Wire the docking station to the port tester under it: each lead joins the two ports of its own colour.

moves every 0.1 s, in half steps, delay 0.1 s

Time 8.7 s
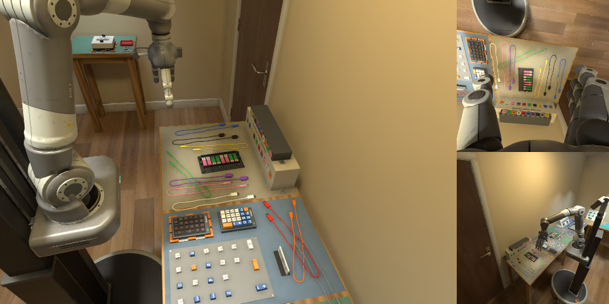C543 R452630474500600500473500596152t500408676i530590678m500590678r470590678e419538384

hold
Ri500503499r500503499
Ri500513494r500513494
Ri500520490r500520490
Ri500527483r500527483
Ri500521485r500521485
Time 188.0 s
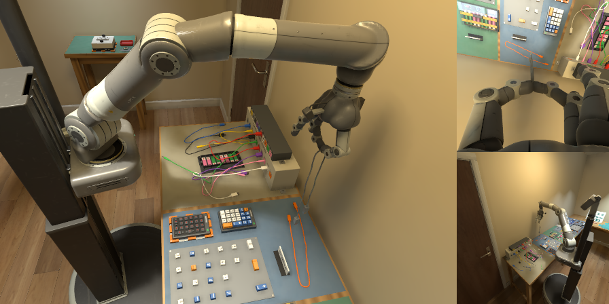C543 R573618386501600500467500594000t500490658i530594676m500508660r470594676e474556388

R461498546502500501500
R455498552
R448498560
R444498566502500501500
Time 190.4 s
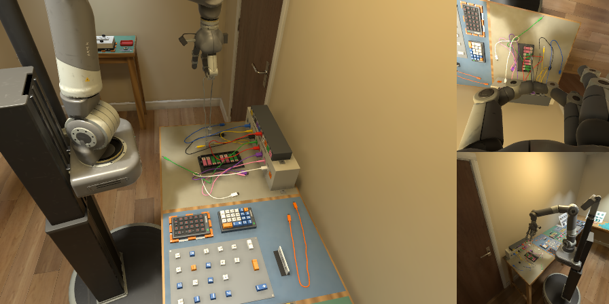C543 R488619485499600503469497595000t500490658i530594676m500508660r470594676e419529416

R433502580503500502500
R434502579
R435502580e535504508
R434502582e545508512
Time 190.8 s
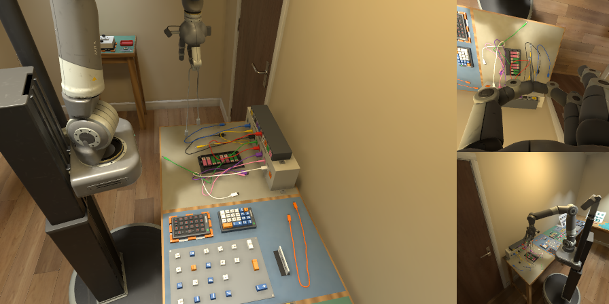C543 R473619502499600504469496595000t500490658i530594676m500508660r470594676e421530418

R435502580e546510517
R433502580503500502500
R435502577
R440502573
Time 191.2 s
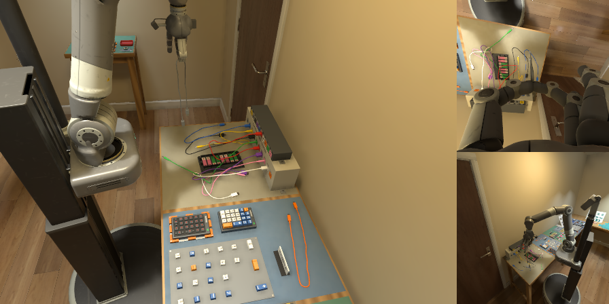C543 R458620520498600505470495595000t500490658i530594676m500508660r470594676e432532422

R446502567
R450502561503500499500
R456502550
R463504543
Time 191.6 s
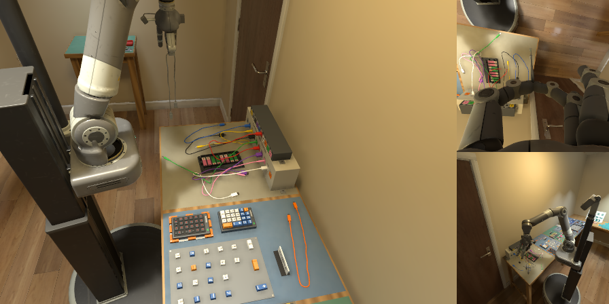C543 R446621535498600505470494595000t500490658i530594676m500508660r470594676e440536432

R470520536503500502500
R477540526
R484564514
R490580505
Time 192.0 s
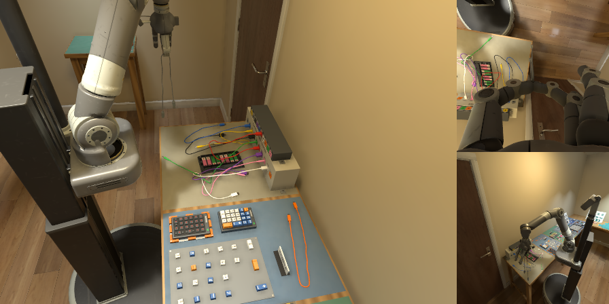C543 R439629542498600506470493595000t500490658i530594676m500508660r470594676e443540441

R498588489e523512508
R505584477
R506550480
R501514491
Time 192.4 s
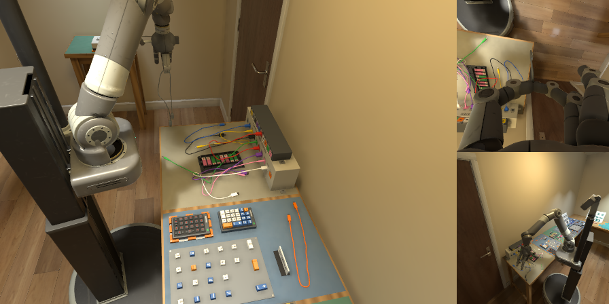C543 R439646539497600506470493595000t500490658i530594676m500508660r470594676e447542442

hold
hold
hold
hold
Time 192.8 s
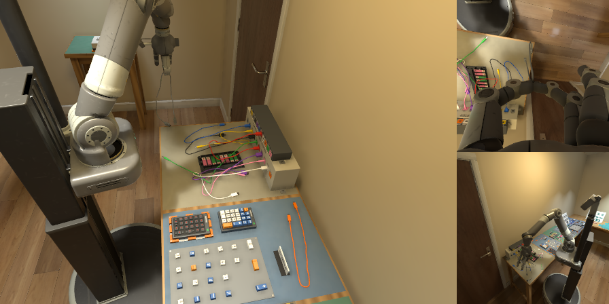C543 R439646539497600507470493595000t500490658i530594676m500508660r470594676e447542442

R502500501
hold
hold
R500498500
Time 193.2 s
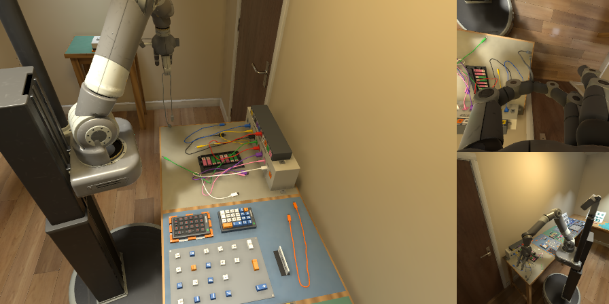C543 R439646539497600507470493595000t500490658i530594676m500508660r470594676e447542442

hold
hold
hold
hold
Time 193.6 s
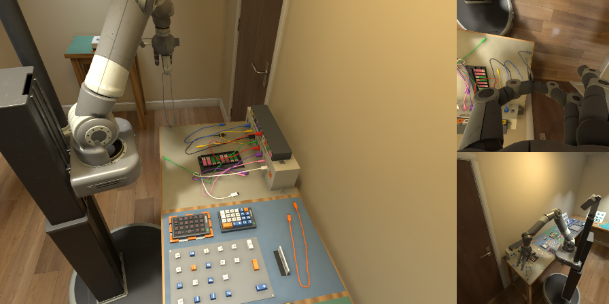C543 R439646539497600507470493595000t500490658i530594676m500508660r470594676e447542442

R511520460
R521540421499500497500
R528548407
R526550410
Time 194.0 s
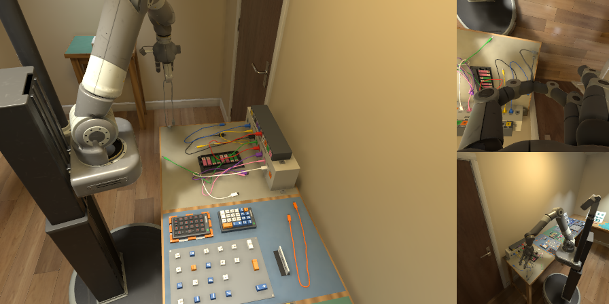C543 R443652528499600507470493595000t500490658i530595676m500508660r470594676e446539436

R525554416
R526554417
R525556419
R522560420
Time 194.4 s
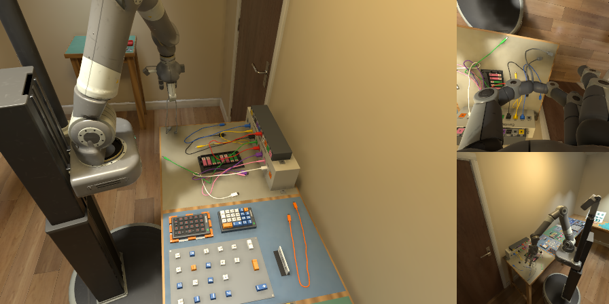C543 R449664509499600507470493595000t500490658i530595676m500508660r470594676e442536427

R522566424e515504481
R522568428
R522570428
R520570430
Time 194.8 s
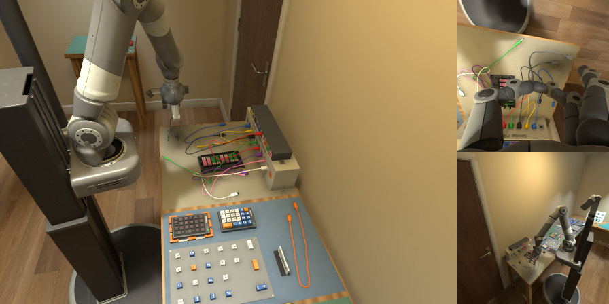C543 R454679493498600507470493595000t500490658i530595676m500508660r470594676e445536423

R518572434
R520576435
R519578436
R519578441
